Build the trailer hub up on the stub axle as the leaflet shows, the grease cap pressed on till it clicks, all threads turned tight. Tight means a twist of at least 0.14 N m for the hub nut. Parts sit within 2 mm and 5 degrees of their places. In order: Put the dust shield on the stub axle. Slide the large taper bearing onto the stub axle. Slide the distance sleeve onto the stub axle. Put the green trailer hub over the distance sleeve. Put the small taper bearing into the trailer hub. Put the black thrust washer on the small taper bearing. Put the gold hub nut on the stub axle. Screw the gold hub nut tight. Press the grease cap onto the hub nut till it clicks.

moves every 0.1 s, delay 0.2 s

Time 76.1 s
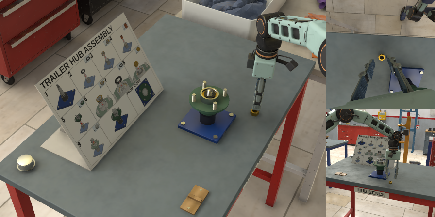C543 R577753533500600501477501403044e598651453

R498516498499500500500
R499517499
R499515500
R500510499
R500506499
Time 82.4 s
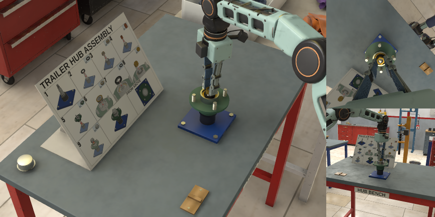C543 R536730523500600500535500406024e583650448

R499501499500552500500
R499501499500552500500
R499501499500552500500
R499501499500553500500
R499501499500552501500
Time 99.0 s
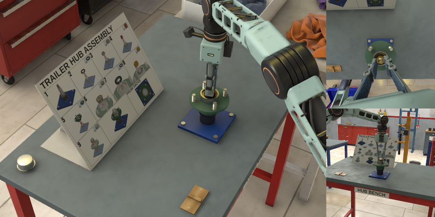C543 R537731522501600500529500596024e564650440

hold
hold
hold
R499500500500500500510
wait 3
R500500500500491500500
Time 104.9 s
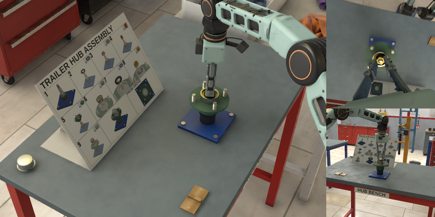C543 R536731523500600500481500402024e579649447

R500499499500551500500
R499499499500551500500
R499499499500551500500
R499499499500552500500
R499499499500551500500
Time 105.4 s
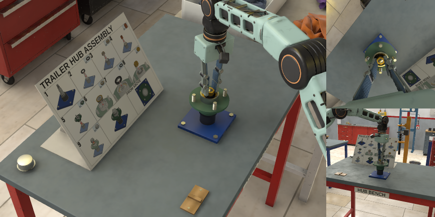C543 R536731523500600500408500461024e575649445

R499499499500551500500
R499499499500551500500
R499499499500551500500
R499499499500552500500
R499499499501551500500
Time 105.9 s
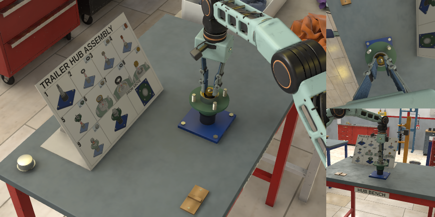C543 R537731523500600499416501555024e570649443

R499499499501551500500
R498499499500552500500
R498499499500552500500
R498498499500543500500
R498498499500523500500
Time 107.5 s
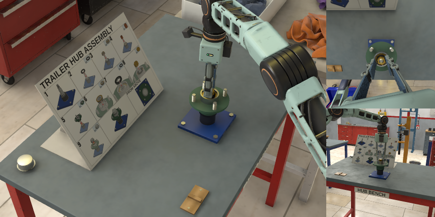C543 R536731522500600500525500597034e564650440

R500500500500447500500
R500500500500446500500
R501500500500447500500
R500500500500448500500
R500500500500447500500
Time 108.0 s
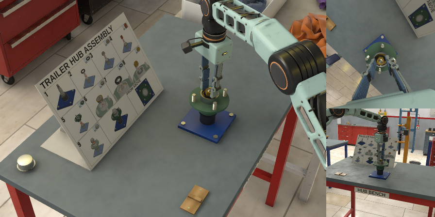C543 R536731522501600500435500576034e569649442

R500500500500447500500
R500500500500448500500
R500499500500448500500
R500499500500448500500
R500500500500447499500
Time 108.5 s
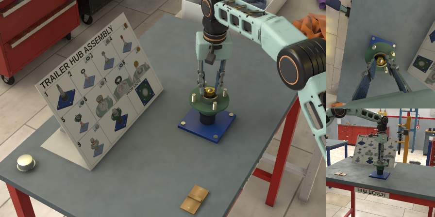C543 R536731522500600500401500486034e574648444

R500500500500447499500
R500500500500447500500
R501500500499448500500
R501500500500448500500
R500501500500447500500
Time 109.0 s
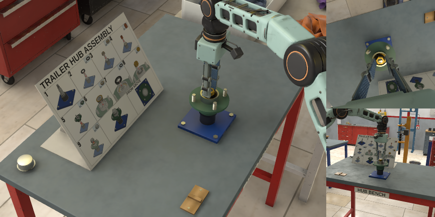C543 R536731522500600500459500409034e578648446

R500500500500447500500
R500500501500447500500
R500501500500447500500
R500500499500447499500
R500500499500447499500
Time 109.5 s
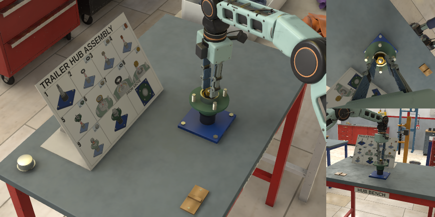C543 R536731522500600500555500416034e582650448

R500500500500448500500
R500500501500447500500
R500500501500455500500
R500501500500476500500
hold
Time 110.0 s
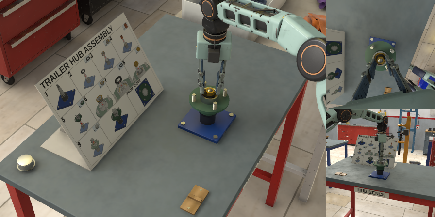C543 R536731522501600500600499502034e586651451

hold
R500499500500501500479
hold
hold
hold
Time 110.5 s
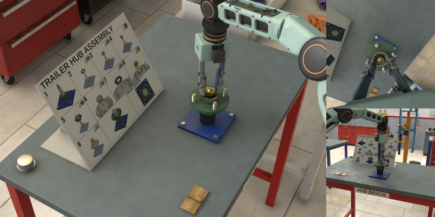C543 R536731522501600500597499523032e587651451

hold
R500500500500506500500
R500501500500515500500
R500501500500530500500e499500500
R500501500500544500500
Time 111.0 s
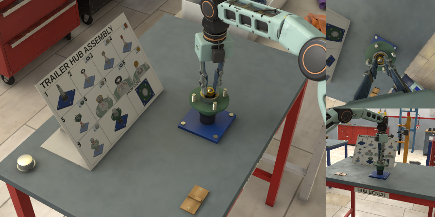C543 R536731522501600500598499519024e587651451

R500501500500549501500
R500501500500551500500
R500500500500552500500
R500500500500551500500
R500500500500552500500
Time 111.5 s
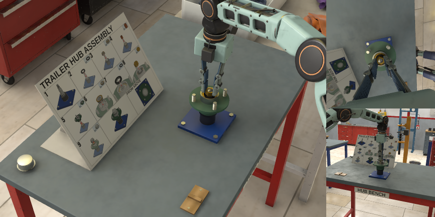C543 R536731522500600500583500444024e584650450

R500500499500552500500
R500500499500551500500
R500500499500552500500
R500500499500551500500
R500500499500551500500
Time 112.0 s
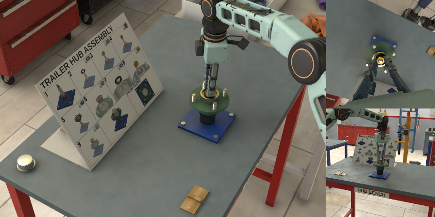C543 R536731522500600500500500400024e580649447

R500500499500552500500
R500500499500551500500
R499500499500551500500
R499500499500552500500
R499500499500551500500
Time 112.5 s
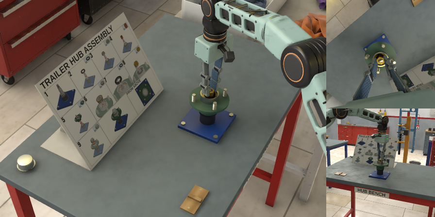C543 R536731523500600500417500444024e575649445

R499500499500551500500
R499500499500551500500
R499500499500552500500
R499499499500552500500
R499499499500550500500
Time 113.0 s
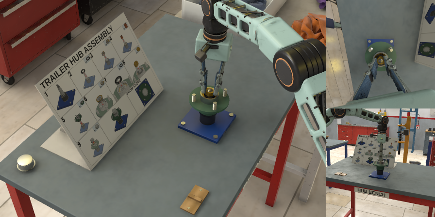C543 R537731523500600500408500538024e571649443

R499499499500542500500
R498499499500532500500
R498499499500527500500
R498499499500524500500
R498499499500517500500
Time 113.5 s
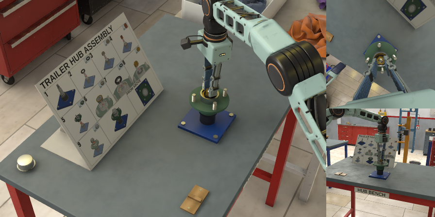C543 R537731523500600499467501594024e567650441

hold
hold
R498499499501500500534
hold
hold
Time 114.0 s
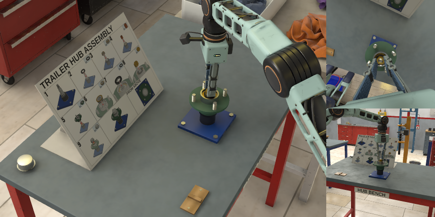C543 R537731523501600499491501600024e566650441

hold
hold
hold
hold
hold
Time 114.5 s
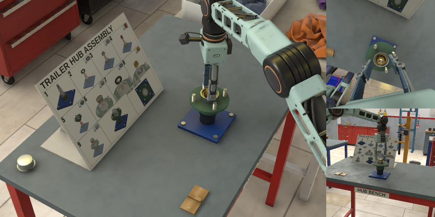C543 R536731522501600500491500600058e565650440

R501490499
R503479496
R505472491
R507473487
R507477487
R507484489
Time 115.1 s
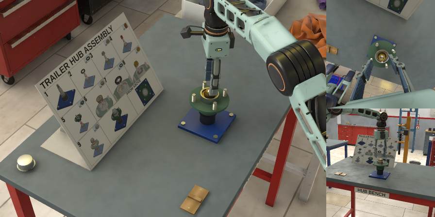C543 R537724520500600500491500600058e567646438

R504492494499500500500
hold
hold
hold
hold
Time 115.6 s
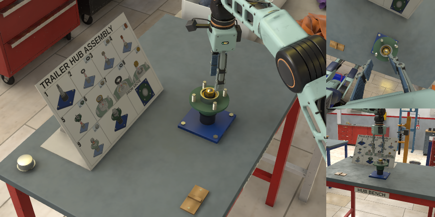C543 R540716516500600500490500600058e569640433

B500502500
B500506500
B501510500
B502514500
B502518501
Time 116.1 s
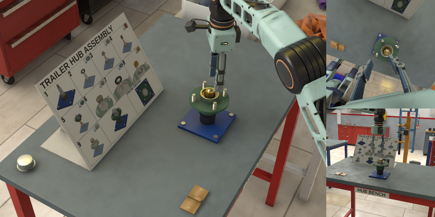C543 R539716515500600500490500600058e568641433

B502522501
R500499499 B502525501
B503528500
B503531500
B503533501
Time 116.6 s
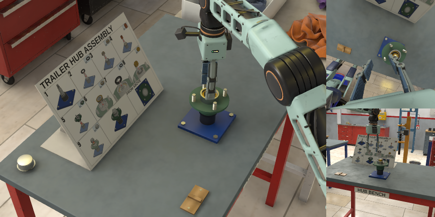C543 R531716505500600500490500600058e562641424

B503535501
B503537501
B503537501
B504537501
B504537501
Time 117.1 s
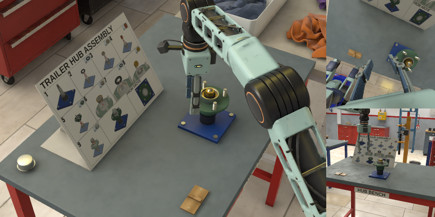C543 R519716490500600500490500599058e550641409

B503537501
B503537501
B503535501
B503533501
B503531501
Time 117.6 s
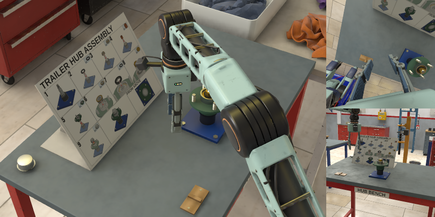C543 R506716473500600500490500599058e538641393

B503528500
B503525500
B502522501
B501518501
B501514500
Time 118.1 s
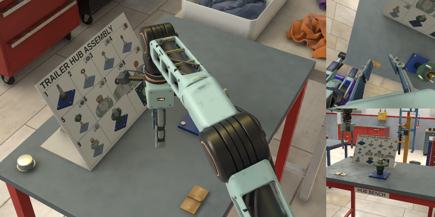C543 R497716461500600500489500599058e527640380

B501511500
B501506500
B501503500
B505503500
B514507500
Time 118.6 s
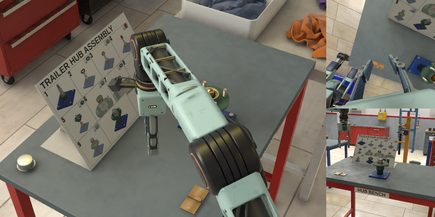C543 R493716456500600500489500599058e523640374

B524512501
B532517501
B539521501
B546525501
B552527501
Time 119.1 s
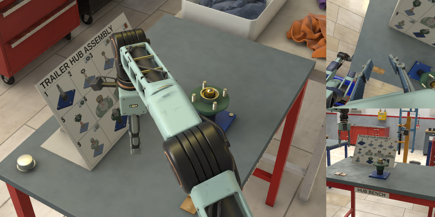C543 R480716457500600500489500599058e512640374

B556530501
B558531501
B559532501
B558531501
B557530501
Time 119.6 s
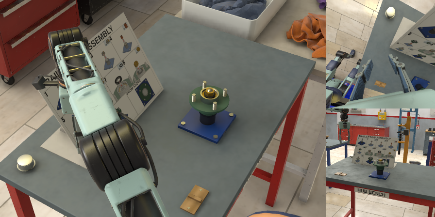C543 R445716458500600500489500599058e480640376

B553527501
B548525501
R501500500 B543523501
B535519500
B527514500
